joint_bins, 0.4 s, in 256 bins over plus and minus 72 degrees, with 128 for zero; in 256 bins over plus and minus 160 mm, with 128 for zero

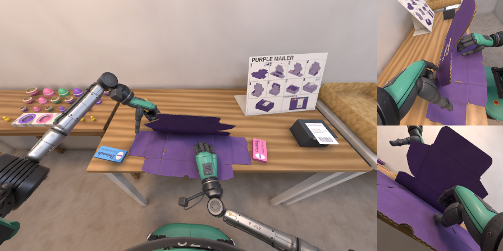R joints 12 33 -67 105 -82 -55 107, 426 -14 31, 80 17 -58, 57 12 81, 28, tips 15 26 124, 21 69 125, 4 69 125, -12 70 122, -28 72 109. L joints 45 39 -32 84 84 -87 -29, 488 182 116, -35 -10 -93, -50 86 9, 70, tips 15 12 123, 16 -102 124, 6 -43 74, -10 -40 66, -21 -39 60. Torso joints 277. Base. Head 3 43. Camera 120 5 549, 66 4 -75, 5 -100 0

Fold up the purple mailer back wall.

128 128 128 128 128 128 128 139 128 127 128 128 128 128 128 128 128 128 128 128 128 128 128 117 135 126 147 119 138 118 179 128 128 128 128 131 129 128 128 128 128 128 128 128 128 128 128 128 128 128 128 128
